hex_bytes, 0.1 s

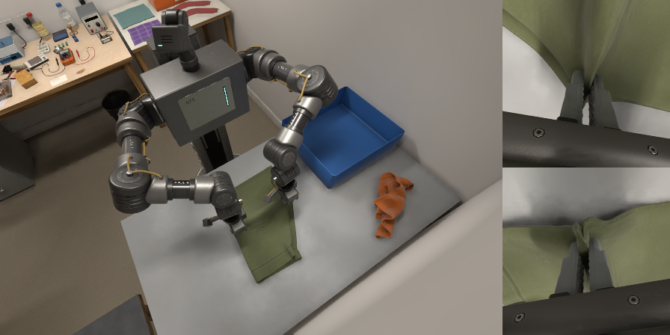R -137 917 310, 0 100 0, -51 0 86, 8. L 46 917 420, 0 100 0, -51 0 86, 8. Camera 996, -8 85 53, 100 9 0

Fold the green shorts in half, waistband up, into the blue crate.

800800800800800800EE1800800800800800800F07
